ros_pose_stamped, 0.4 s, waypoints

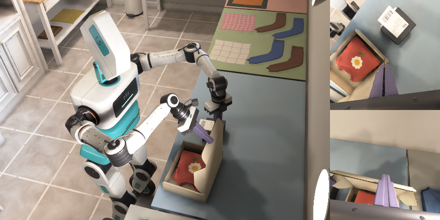R 570 -23 337, 65 11 -75, 15 -99 -1, 0. L 541 166 240, 2 0 -100, 53 85 1, 2. Base. Camera 890 -931 1452, -36 62 -69, 89 44 -7
right_pose: {position: {x: 0.5702, y: -0.0231, z: 0.3373}, orientation: {x: -0.932, y: -0.070, z: -0.353, w: 0.030}}
right_gripper: {position: 0.0000}
left_pose: {position: {x: 0.5413, y: 0.1662, z: 0.2403}, orientation: {x: 0.274, y: 0.962, z: 0.002, w: 0.010}}
left_gripper: {position: 0.0018}
base: {forward: 0.0000, left: 0.0000, turn_left: 0.000}

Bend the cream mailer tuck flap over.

right_pose: {position: {x: 0.5597, y: -0.0256, z: 0.3173}, orientation: {x: -0.928, y: -0.071, z: -0.364, w: 0.028}}
right_gripper: {position: 0.0001}
left_pose: {position: {x: 0.5414, y: 0.1666, z: 0.2411}, orientation: {x: 0.271, y: 0.963, z: 0.001, w: 0.001}}
left_gripper: {position: 0.0000}
